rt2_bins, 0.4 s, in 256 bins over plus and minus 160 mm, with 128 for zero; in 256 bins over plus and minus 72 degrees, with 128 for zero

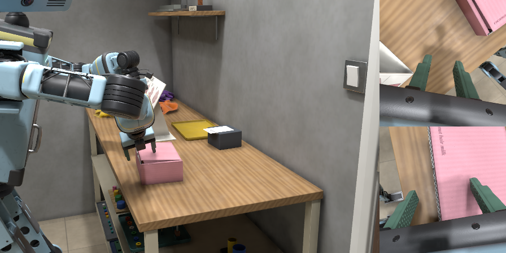R 420 -7 92, 18 57 -80, 98 -1 21, 84. L 461 257 190, 14 -15 -98, -80 -61 -2, 36. Base. Camera 216 -1397 572, 26 93 -27, 96 -27 -2

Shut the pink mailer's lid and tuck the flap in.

0 127 128 120 128 129 128 60 140 133 144 164 110 105 158 128 128 128
